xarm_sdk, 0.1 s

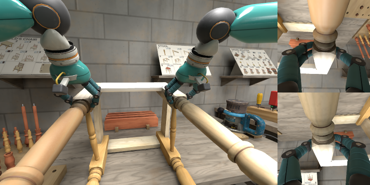R 531 -268 1006, 57 -6 -82, 11 99 0, 46, tips 0 -32 145, 12 31 146, -12 31 147. L 567 72 1006, 57 -6 -82, 10 99 0, 46, tips 0 32 145, 12 -30 146, -12 -30 146. Base. Head -15 8. Camera 198 -24 1086, 96 -25 -15, -25 -97 0
right.set_servo_cartesian([531.3, -268.3, 1006.0, 179.7, 35.0, 173.5])
right.set_gripper_position(308)
right.move_thumb(0.0, -32.0, 144.8)
right.move_index(11.5, 30.7, 146.2)
right.move_middle(-11.5, 30.8, 146.5)
left.set_servo_cartesian([567.4, 71.7, 1005.9, 179.8, 34.9, 174.1])
left.set_gripper_position(307)
left.move_thumb(0.0, 32.3, 145.2)
left.move_index(11.5, -30.3, 146.1)
left.move_middle(-11.5, -30.4, 146.3)
base.move(0.0, 0.0, 0.0)
head.move(-14.7, 8.4)

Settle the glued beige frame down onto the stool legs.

right.set_servo_cartesian([535.5, -272.5, 1008.1, 179.8, 35.5, 174.0])
right.set_gripper_position(206)
right.move_thumb(0.0, -0.4, 132.9)
right.move_index(11.5, 6.9, 139.3)
right.move_middle(-11.5, 6.1, 139.4)
left.set_servo_cartesian([569.3, 67.1, 1007.9, 179.9, 35.4, 174.7])
left.set_gripper_position(206)
left.move_thumb(0.0, 0.4, 133.2)
left.move_index(11.5, -5.6, 138.3)
left.move_middle(-11.5, -5.7, 138.3)
base.move(0.1, 0.2, 0.0)
